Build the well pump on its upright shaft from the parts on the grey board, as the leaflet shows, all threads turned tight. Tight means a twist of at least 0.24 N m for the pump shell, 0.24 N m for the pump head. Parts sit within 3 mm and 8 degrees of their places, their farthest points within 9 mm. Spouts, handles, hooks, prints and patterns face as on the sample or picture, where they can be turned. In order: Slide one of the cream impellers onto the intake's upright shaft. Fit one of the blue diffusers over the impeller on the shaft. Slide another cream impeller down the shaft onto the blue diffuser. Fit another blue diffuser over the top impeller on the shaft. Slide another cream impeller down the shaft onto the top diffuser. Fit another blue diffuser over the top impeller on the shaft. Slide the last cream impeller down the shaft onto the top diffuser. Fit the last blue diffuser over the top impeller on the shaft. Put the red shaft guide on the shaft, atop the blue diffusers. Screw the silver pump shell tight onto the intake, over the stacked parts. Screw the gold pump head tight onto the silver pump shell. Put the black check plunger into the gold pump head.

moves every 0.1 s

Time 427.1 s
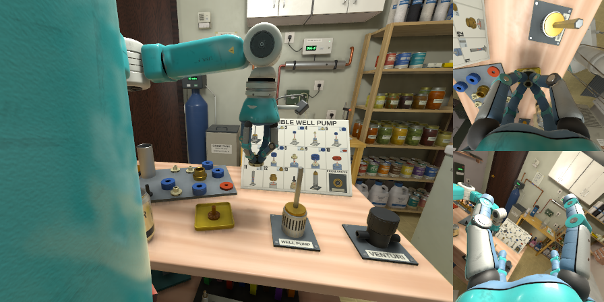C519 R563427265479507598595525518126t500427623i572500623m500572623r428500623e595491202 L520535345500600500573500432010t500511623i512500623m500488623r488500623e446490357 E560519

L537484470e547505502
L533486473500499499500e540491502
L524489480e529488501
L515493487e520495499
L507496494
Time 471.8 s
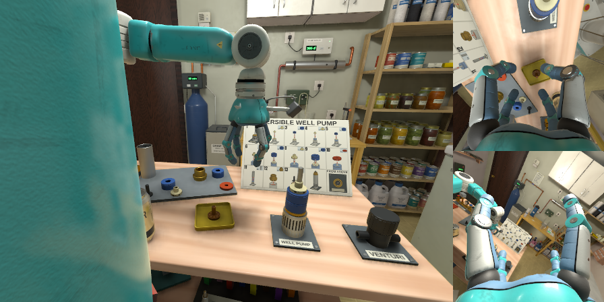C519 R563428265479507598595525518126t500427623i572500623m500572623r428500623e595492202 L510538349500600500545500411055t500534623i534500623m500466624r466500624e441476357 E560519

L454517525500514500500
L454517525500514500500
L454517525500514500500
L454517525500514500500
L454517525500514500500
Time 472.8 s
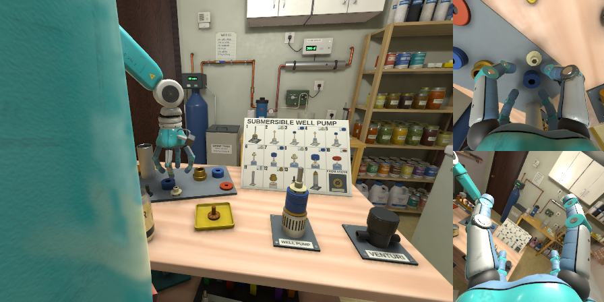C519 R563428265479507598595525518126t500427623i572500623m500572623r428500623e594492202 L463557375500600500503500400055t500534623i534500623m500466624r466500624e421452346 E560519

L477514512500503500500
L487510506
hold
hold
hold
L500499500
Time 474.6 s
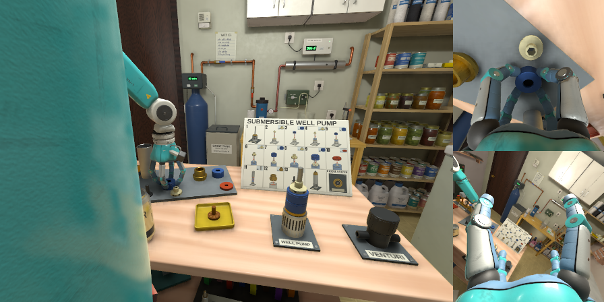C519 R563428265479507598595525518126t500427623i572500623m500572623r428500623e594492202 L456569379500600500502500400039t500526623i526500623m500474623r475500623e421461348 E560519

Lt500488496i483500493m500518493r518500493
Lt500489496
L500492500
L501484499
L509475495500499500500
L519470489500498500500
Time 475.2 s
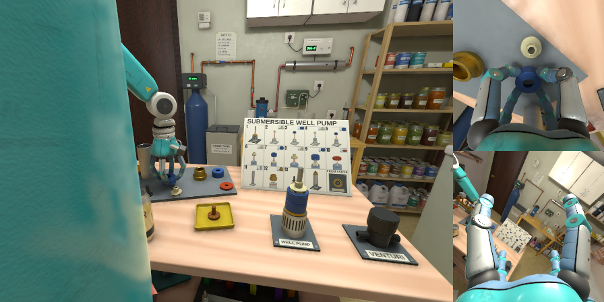C519 R563428265479507598595525518126t500427623i572500623m500572623r428500623e594492202 L457565379500600500502500400037t500526623i526500623m500475623r475500623e421456347 E560519

L530471483500496500500
L538475478500494500500
L543479476500493500500
L545481474500493500500
L545481474500492500500
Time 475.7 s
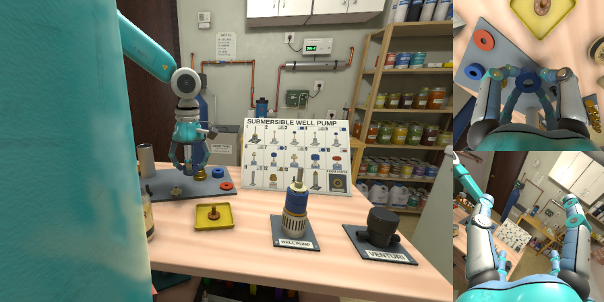C519 R563428265479507598595525518126t500427623i572500623m500572623r428500623e594492202 L479550366500600500513500401037t500526623i526500623m500475623r475500623e422456347 E560519

L544481475500492500500
L544482475500491499500
L545482474500491499500e524531515
L545482474500492500500e529529515
L545481474500492500500e537530514
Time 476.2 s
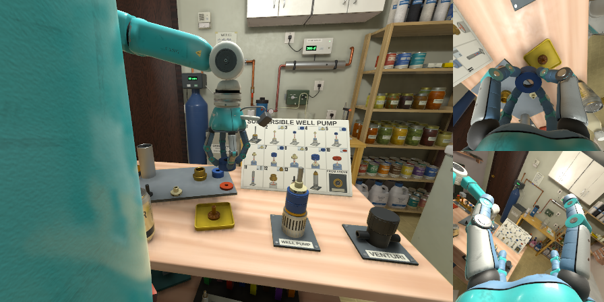C519 R563427265479507598595525518126t500427623i572500623m500572623r428500623e595492202 L504541352500600500528500404037t500526623i526500623m500475623r475500623e433471355 E560519

L544481474500492500500
L543481474500493499500
L541483475500495499500
L538484478500496500500
L529487483
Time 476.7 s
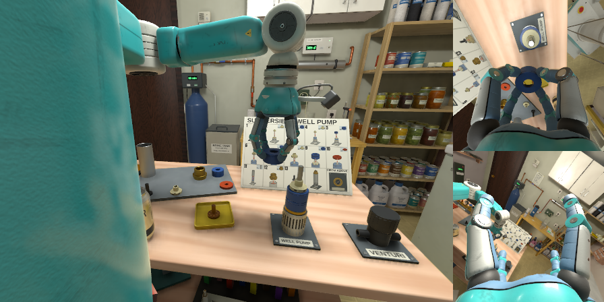C518 R560426272479507598595525518126t500427623i572500623m500572623r428500623e592490209 L523531347500600500538500408037t500526623i526500623m500475623r475500623e455482366 E560519

L519491488
L508495494
hold
hold
hold
L500499499
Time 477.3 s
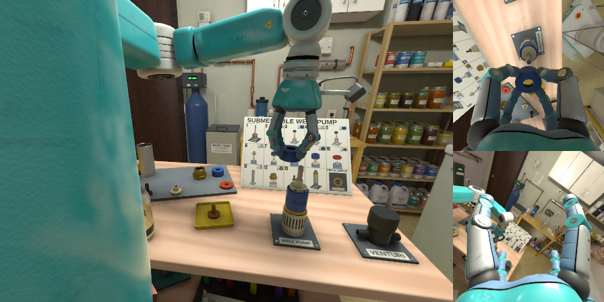C518 R560426272479507598595525518126t500427623i572500623m500572623r428500623e592490209 L530528343500600500539500408037t500526623i526500623m500475623r475500623e462483366 E560519

L502499498
L506499497
L509500495
L510501494
L509503495
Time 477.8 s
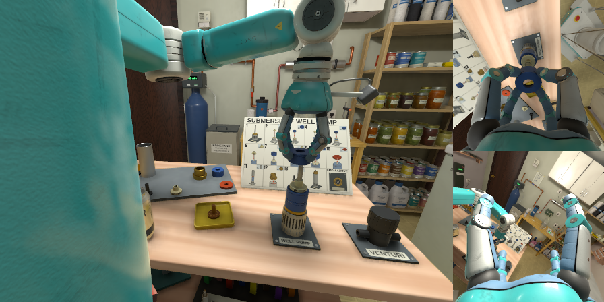C518 R560426272479507598595525518126t500427623i572500623m500572623r428500623e592490209 L534528341500600500539500408037t500526623i526500623m500475623r475500623e466485365 E560519

L505507498
L501513499
L499519499
L499521500
L499520500
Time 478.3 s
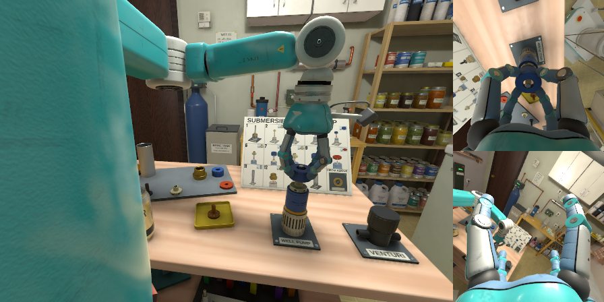C518 R560426272479507598595525518126t500427623i572500623m500572623r428500623e592490209 L535537341500600500539500408037t500526623i526500623m500475623r475500623e467489365 E560519

L500516499
L499511499
L499506500t500494498i491500497m500509497r510500497
L499502500t500499500i499500500m500501500r501500500
Lt500501500i501500500m500499500r499500500
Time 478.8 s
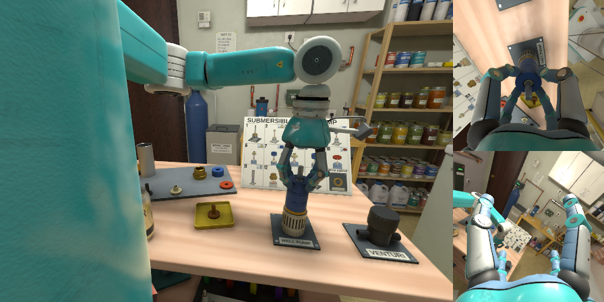C518 R560426272479507598595525518126t500427623i572500623m500572623r428500623e592490209 L535543341500600500539500408039t500526623i527500623m500474623r474500624e467492364 E560519

Lt500503500i503500500m500498500r498500500
Lt500503500i503500500m500497500r497500500
hold
Lr497500500
L499494499t500502500i502500500m500497500r497500500
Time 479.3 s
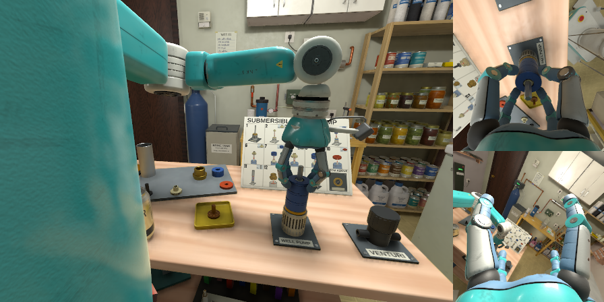C518 R560426272479507598595525518126t500427623i572500623m500572623r428500623e592490209 L535543340500600500539500408045t500529623i530500623m500471623r471500624e467492364 E560519

L499486499
L498478500
L496474502r499500499
L488478506t500495500i495500500m500506500r507500499
L474489512r506500500
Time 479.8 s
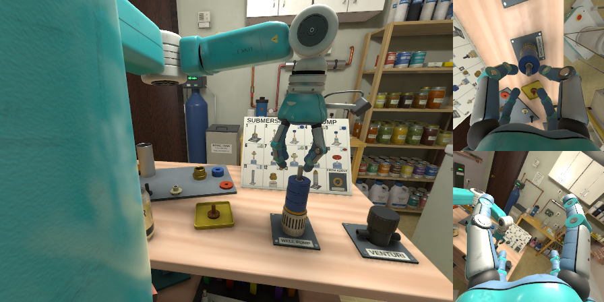C518 R561426272479507598595525518126t500427623i572500623m500572623r428500623e592490209 L533533342500600500539500408047t500530623i531500623m500469623r470500623e464486365 E560519

L463501517t500495500i495500500r505500500
L456510521t500495500i494500500m500506500r505500500
L453515522t500495500i494500500m500505500r505500500
L453517522t500497499i496500498m500505498r505500498
L453517522t500494497i490500496m500510496r510500496
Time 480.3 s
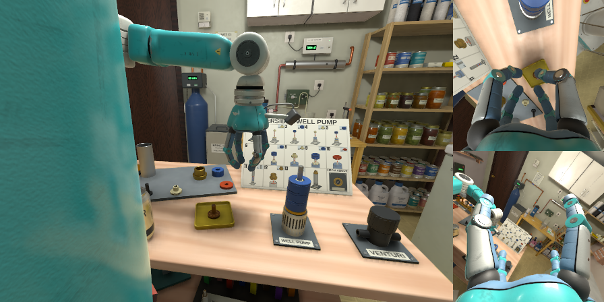C518 R560426272479507598595525519126t500427623i572500623m500572623r428500623e592490209 L507540354500600500539500408030t500522623i522500622m500479623r479500623e438477364 E560519

L453517523t500498499i497500499m500504499r503500499
L453517522t500495499i493500498m500507498r507500498
L453517522t500493498i490500496m500510496r510500496
L453517522t500491497i488500495m500512495r512500495
L453517522t500504502i506500503m500493503r493500503
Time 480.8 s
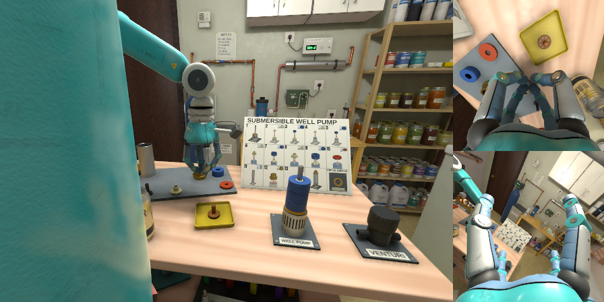C518 R560426272479507598595525519126t500427623i572500623m500572623r428500623e593490209 L481550367500600500540500408008t500513620i509500618m500491618r491500618e422460356 E560519

L454517522
L458517520
L465516516
L476514511
L487510506
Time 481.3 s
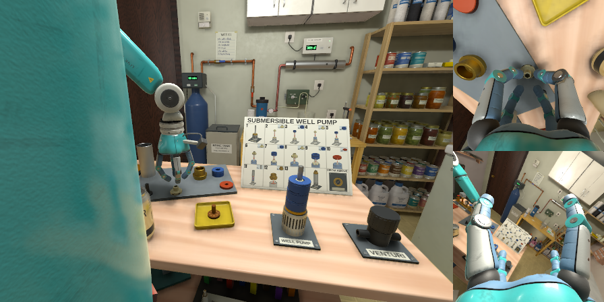C518 R560426272479507598595525519126t500427623i572500623m500572623r428500623e593490209 L463560376501600500540500408028t500521623i520500623m500480623r479500623e419453353 E560519

hold
L499500500500500501500
hold
hold
L500504500
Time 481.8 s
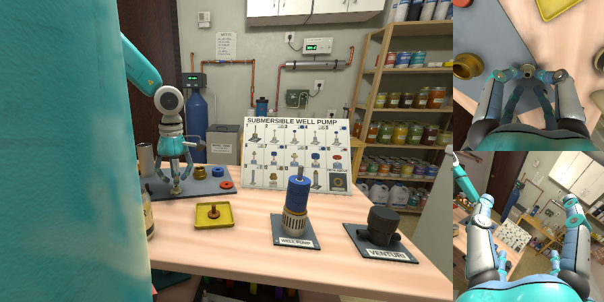C518 R560426272479507598595525518126t500427623i572500623m500572623r428500623e592490209 L463561376500600500540500408028t500521623i520500623m500479623r479500623e419454353 E560519

L499510501
L499513501
L499511501t500496500i496500500m500504500r504500500
L500509500t500495500i495500500m500505500r505500500
L500506500t500495500i495500500m500505500r505500500
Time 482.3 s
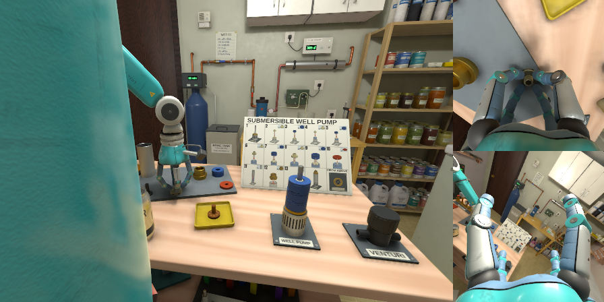C518 R560426272479507598595525518126t500427623i572500623m500572623r428500623e593490209 L463567377500600500540500408021t500517623i517500623m500482623r482500623e419459355 E560519

Lt500495500i495500500m500506500r505500500
Lt500495500i495500500m500506500r505500500
Lt500495500i495500500m500506500r505500500
Lt500495500i495500500m500506500r506500500
Lt500500499i494500500m500501499r501500500
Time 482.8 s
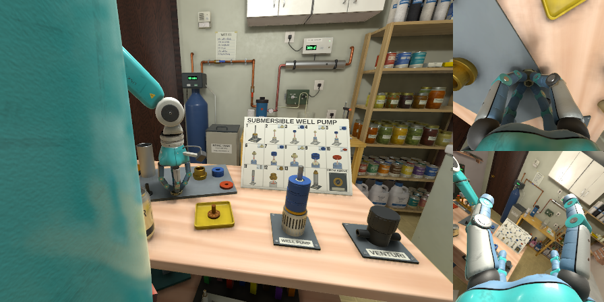C518 R560426272479507598595525518126t500427623i572500623m500572623r428500623e593490209 L463567377500600500540500408012t500512624i513500624m500487625r486500624e419460355 E560519

Lt500496498i495500497m500507496r506500497
Lt500492495i489500493m500514492r512500493
Lt500487493i484500489m500519489r518500489
L499498500t500489494i486500491m500516491r515500491
L499491499t500490495i487500493m500515492r515500492
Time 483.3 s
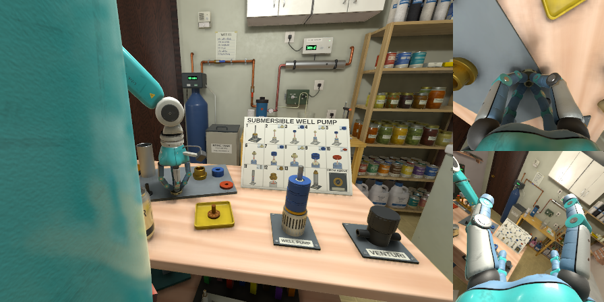C518 R560426272479507598595525518126t500427623i572500623m500572623r428500623e593490209 L462567377500600500540500408010t500512623i511500623m500488623r488500623e419460355 E560519

L502482498
L511474495500501499500
L522469490500503499500
L533470484500505500500
L541474480500506500500
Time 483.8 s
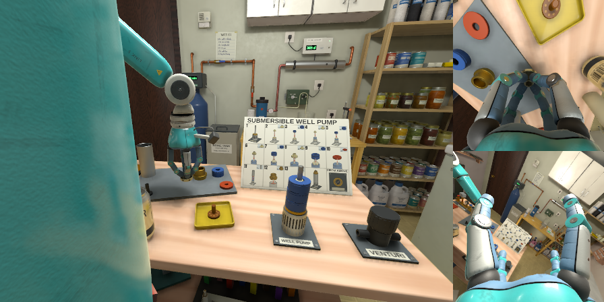C518 R560426272479507598595525518126t500427623i572500623m500572623r428500623e593490209 L474553371500600500535500406010t500512623i511500623m500488623r488500623e420453354 E560519

L545477479500507500500
L547478478500507500500
L547478477500508500500t500489494i486500492m500516491
L546479478500509500500i485500492r516500491e525532516
L546479478500508500500m500517491
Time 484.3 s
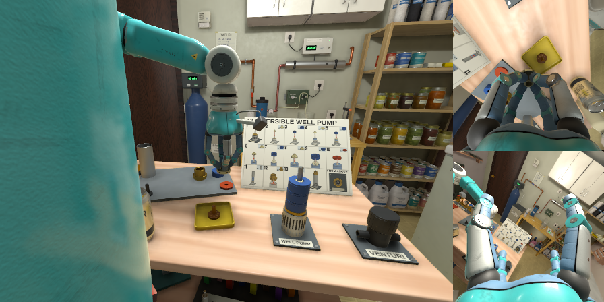C519 R563427265479507598595525518126t500427623i572500623m500572623r428500623e595491202 L502542352500600500519500402010t500512623i511500623m500488623r488500623e430469354 E560519

L547479478499508500500
L546480478499508500500
L545479478500507500500
L543480478500505499500
L539482480500504499500
